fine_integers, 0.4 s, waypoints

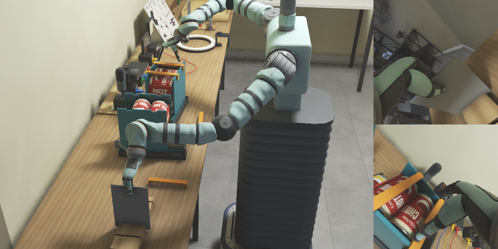R 528 -205 272, 0 0 -100, 100 0 0, 81, tips 13 -10 103, 18 89 104, 3 90 105. L 505 645 171, 0 14 -99, 0 -99 -14, 2, tips 13 -30 105, 18 -45 106, 3 -45 106. Base. Camera 130 1790 1177, 13 -84 -53, -99 -15 -1
52765,-20452,27171,-22208,-22201,27,8060,1261,-1033,10330,1783,8897,10428,339,8961,10529,50461,64483,17102,-30037,57,36,247,1279,-3020,10478,1759,-4521,10627,349,-4534,10570,0,0,0

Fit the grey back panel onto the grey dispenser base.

52770,-20496,27161,-22209,-22204,9,8060,1258,-1031,10331,1785,8896,10429,337,8960,10529,50465,64568,17585,-30103,53,-72,0,1989,-7227,7470,1546,-1596,8600,439,-3134,9581,1,-1,-1
